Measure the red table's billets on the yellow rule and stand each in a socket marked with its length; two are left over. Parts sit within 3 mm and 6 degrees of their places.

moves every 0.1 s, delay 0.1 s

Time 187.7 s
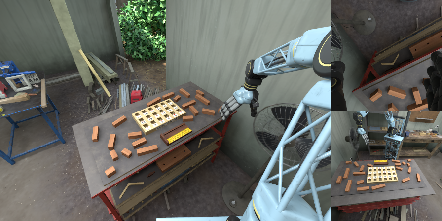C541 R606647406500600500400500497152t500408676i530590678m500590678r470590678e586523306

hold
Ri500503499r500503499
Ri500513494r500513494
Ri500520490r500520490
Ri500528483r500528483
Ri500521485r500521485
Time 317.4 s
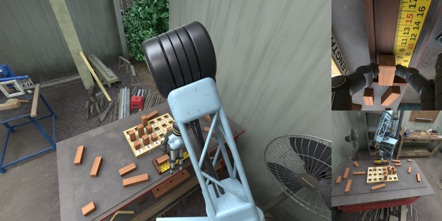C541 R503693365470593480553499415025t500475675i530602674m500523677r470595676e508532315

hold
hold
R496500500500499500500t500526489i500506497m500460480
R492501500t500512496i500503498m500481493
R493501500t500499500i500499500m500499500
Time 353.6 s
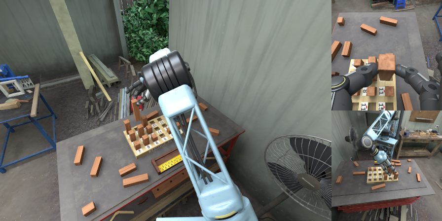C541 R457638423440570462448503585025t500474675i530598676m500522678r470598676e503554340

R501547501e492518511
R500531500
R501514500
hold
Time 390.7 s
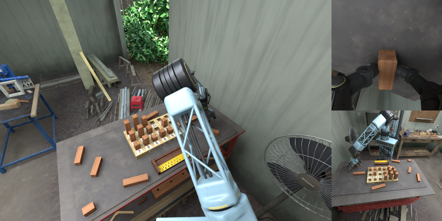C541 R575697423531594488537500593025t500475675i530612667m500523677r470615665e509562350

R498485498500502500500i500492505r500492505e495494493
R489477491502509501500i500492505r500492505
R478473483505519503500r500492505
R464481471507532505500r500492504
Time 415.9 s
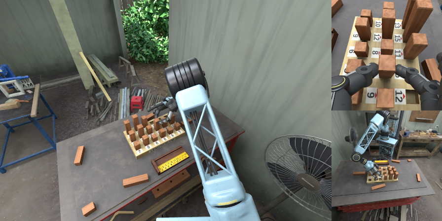C541 R490677424439570463447499585027t500474675i530599675m500524678r470599675e517562354

Rt500499500
R500499500m500500499
R500493500t500497500m500502500
R500485500t500493500i500508495m500507500r500508495
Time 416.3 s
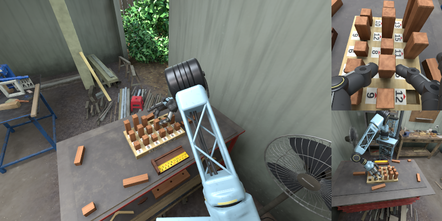C541 R489677424439570463447499585031t500472675i530599675m500526678r470599675e517563354

R499475501501500499500t500489500i500514491m500510500r500514491
R498470503502499498500t500492500i500519487m500508500r500515490
R495476511507499492500i500515489r500515489
R492489520511498486500i500511491r500512491e477493485
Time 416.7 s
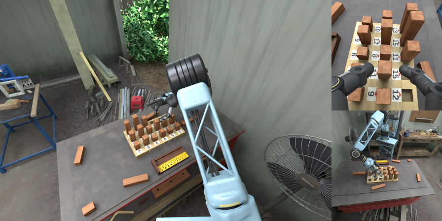C541 R489667425441573465447498585049t500463675i530615665m500535678r470613666e518558351

R487496528515497481500i500507494r500509493e467498483
R485499532518497478500t500500501r500505496e461501482
R485498535519496476500
R485498535520496475500
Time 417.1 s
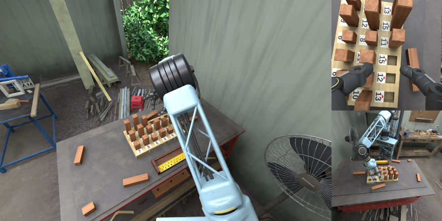C541 R485665437464591481443495582050t500462676i530623658m500536678r470624657e507556344

R485501536520496474500i500501499
R484504535519496474500
R484516535518496474500e447535488
R484530534517496475500e446546491
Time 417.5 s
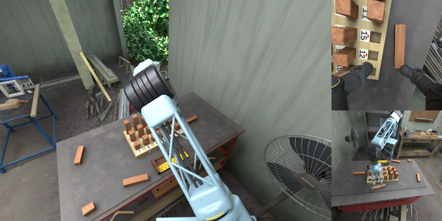C541 R479666452499600504436496577050t500462676i530624657m500536678r470625657e490562339

R487542528515496479500e453550495
R491546520511497484500
R497536511507498491500
R499521504
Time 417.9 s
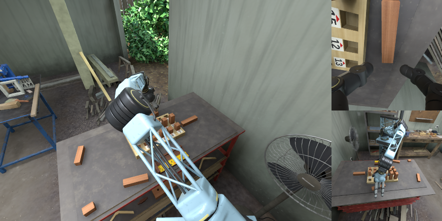C541 R475683462523595521432500574050t500462676i530625657m500536678r470625657e472581337

R501508501
hold
hold
hold
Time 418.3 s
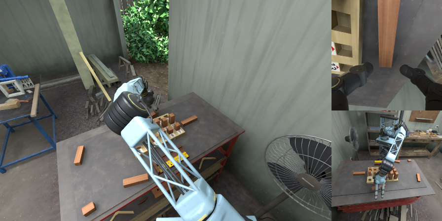C541 R475686463525594523432500573050t500462676i530625657m500536678r470625657e470585337

hold
hold
R501505499500500499500t500504500m500497500
R501511498t500507500m500494500
R501519499t500510500m500490500
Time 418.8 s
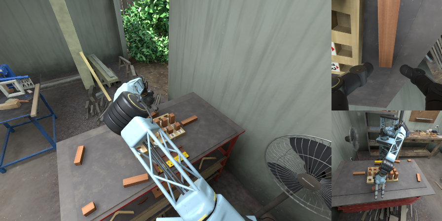C541 R475687463525594524432500573049t500463676i530625657m500535678r470625657e469585337

R501523500t500512500m500489500
R501521500t500504499i500500501m500496499
R500515499t500513496i500496504m500481494r500497502
R500507499t500503499i500500501m500497499r500500499
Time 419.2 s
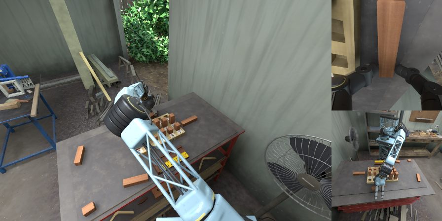C541 R476695463525594523432500573028t500473676i530625657m500525678r470624657e469589338

Rt500514496i500496503m500480494r500498501
Rt500524490i500495504m500464484r500493505
Rt500530487i500492507m500456477
Ri500494505r500492506
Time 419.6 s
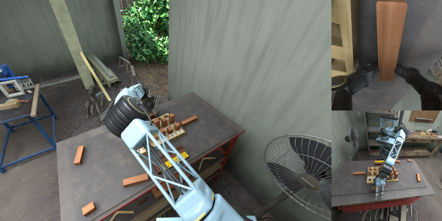C541 R476696463525594524432500573026t500475675i530618663m500524677r470621660e469589339

Ri500495503r500492505
R500501500i500495503r500492505
R500496500i500497502r500492505
R501486498500502501500e499494496
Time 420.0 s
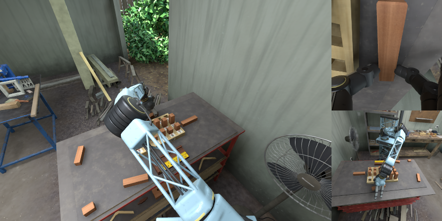C541 R476696463525594524432500573025t500476675i530607671m500524677r470610667e468589339

R503465488501511504500r500494504e499478487
R505445476502522509500i500503498r500494504e501460477
R509431461503536514500r500494503e503446466
R513430449503547518500r500493504e504443458
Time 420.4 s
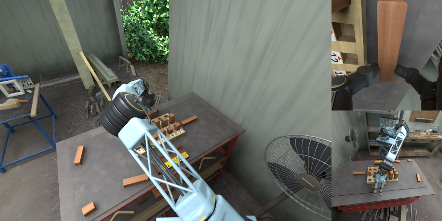C541 R477685458523595522444495582025t500476675i530605672m500524677r470603672e469581333

R514441442501553518500e504449456
R514456440499555518500r500495503e503458459
R514476441497556516500e501469464
R514490441495557515500e499478467
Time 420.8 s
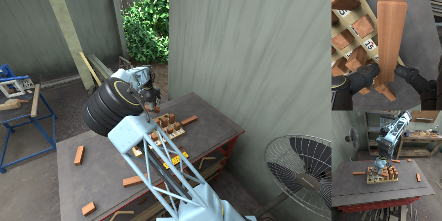C541 R481661436511599513513486598025t500476675i530605672m500524677r470596675e470560316

R513498441493557513500e497484470
R513500442491557511500e497486472
R513500442490556510500e497488474
R514501443488555509500e496491476
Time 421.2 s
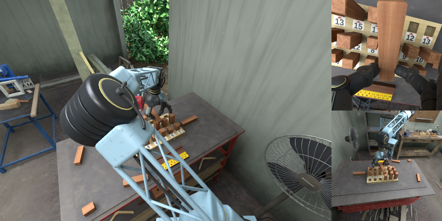C541 R487658412497600502581501558025t500476675i530605672m500524677r470595676e469551302

R513501444486554507500e496493478
R513503444485553505500e495496480
R513515443483553504500e491502485
R513529442481554503500e488510493
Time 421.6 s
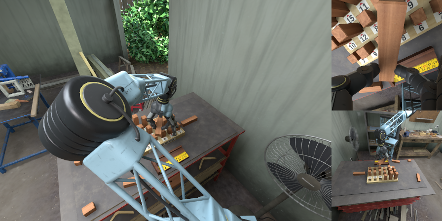C541 R492659388484598492598514484025t500476675i530605672m500524677r470594676e467548292

R512544447480550502500e484519504
R511553454482542501500e483525514
R508556469487528500500e484529522
R505553484493514499500e487530525
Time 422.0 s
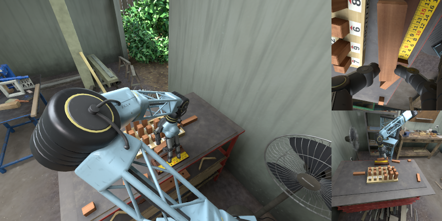C541 R496675367472595483563505422025t500476675i530605672m500524677r470594676e462554292

R502539495497505499500e491523520
R501523499e494514511
R501509500
hold
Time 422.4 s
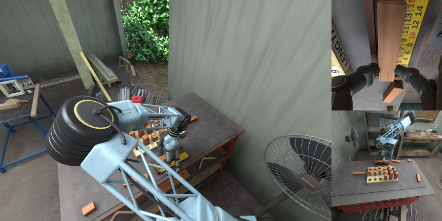C541 R497692362470593481552499414025t500476675i530605672m500524677r470594676e458563300

hold
hold
R495500500t500518493i500502499m500472488
R492501500501499500500t500503499i500501500m500495499
R493500499t500499500m500500501
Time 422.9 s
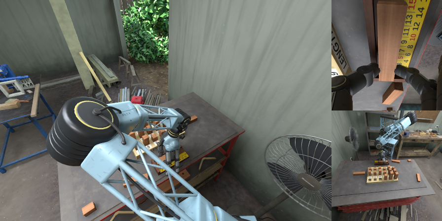C541 R497692362471594481552499415025t500476675i530605672m500524677r470594676e457564300

Rm500501500
Rt500499500
R501501501m500500499
R503501502499500501500t500497500i500502499m500502500r500502499
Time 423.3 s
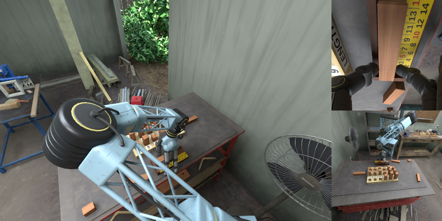C541 R495692362471594481553499415030t500473675i530605672m500527677r470594676e457564298

R507500504498500503500t500496500e504504514
R515501509496500506500m500502500e507511530
R522501513495500510500i500505497m500501500r500508496e517512547
R526502516494500512500i500510493m500501500r500516491e527509556
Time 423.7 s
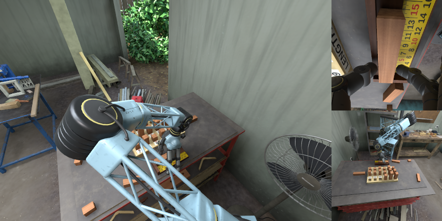C541 R499693365466591478553499415036t500470675i530607671m500528677r470596676e458566305

R528502516493501512500t500499500i500512491r500519488e533508556
R528502515493500512500t500499500i500508494r500518488e536511555
R528502515493500512500i500505496m500501500r500513491e538513553
R528502516493500513500i500505496r500509493e540515551
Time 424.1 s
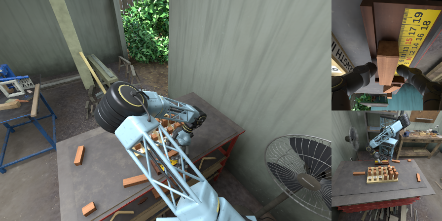C541 R510694371451582469553500415037t500469675i530617664m500529677r470618663e470570327

R523502513494500511500i500505495e534514541
R515502509496500507500i500505496
R507500504t500499500i500505496r500501499
hold
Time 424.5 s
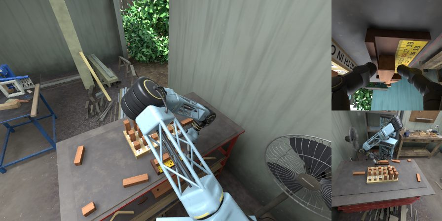C541 R517694375441572464553500415038t500469675i530620661m500530678r470624658e483575344

hold
hold
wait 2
R498500499499500501500t500503500m500497500
R497499498t500504500m500496500
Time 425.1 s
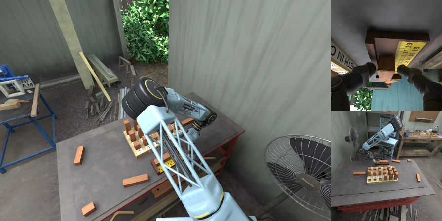C541 R518694376441572464552500415039t500468675i530625657m500530678r470624657e484576344

R497500498499500501500
Rt500504500m500496500
Rt500504501m500496501
Rt500501500
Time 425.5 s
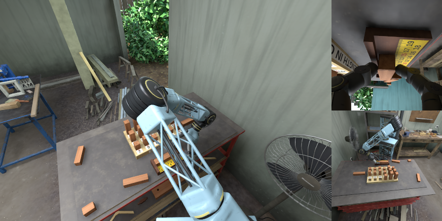C541 R517694375440571463552500415031t500471675i530625657m500526678r470624657e484576345

Rt500505498i500499501m500492497r500499501
R500499500t500516494i500495504m500475489r500495504
R501493500t500527489i500493506m500461480r500493506
R501483503502498501500t500529487i500493506m500458477r500492506
R497463510508491505500t500530487i500492506m500457477r500492506e506475487
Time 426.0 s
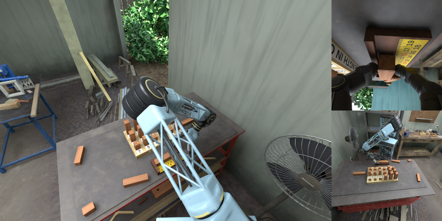C541 R517693375440571463552500415026t500474675i530620661m500523677r470620661e485575344

R492444520516482510500i500492506r500492506e511463480
R486432530525471515500i500492506r500492505e518456477
R481428538531463519500i500492505r500492505e524456479
R478427542534459522500i500493504r500492505e528460483
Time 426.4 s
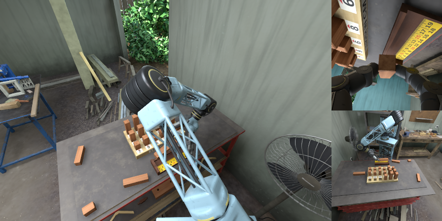C541 R514673383440571463570524432025t500475675i530612668m500523677r470611668e489561337

R477428542535458523500i500496502r500492505e529466487
R477428542535458523500i500495503r500492505e529473491
R477430542535459522500i500494503r500494503e528480496
R478441542535459523500e525490504
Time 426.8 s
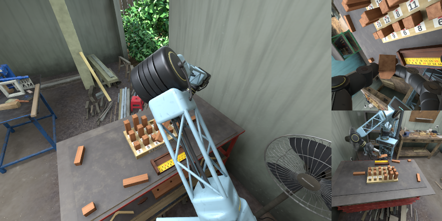C541 R504643400441571462576565503025t500475675i530604672m500523677r470601674e500547331

R478456542535459523500e521500513
R478477541533460522500i500496501r500498501e517510521
R478493540532462522500e514516525
R479510538531464521500i500496501r500498501e510522528
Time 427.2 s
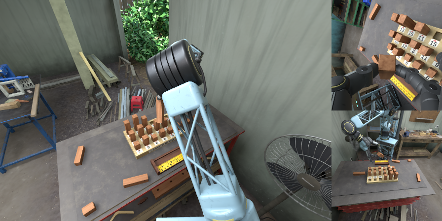C541 R495624417441571462531564571025t500475675i530598675m500523677r470597676e508545335

R481521537530466520500e508527530
R481534535528467519500e506532531
R482548534527468518500e505537533
R485558529523473516500e503539531
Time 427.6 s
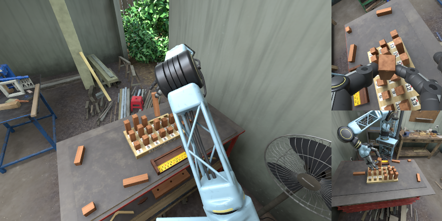C541 R487630432441571461474528592025t500475675i530594676m500523677r470596676e512556347

R490561518515484510500e499534523
R496553508507493505500e497525514
R500537501
R501521500
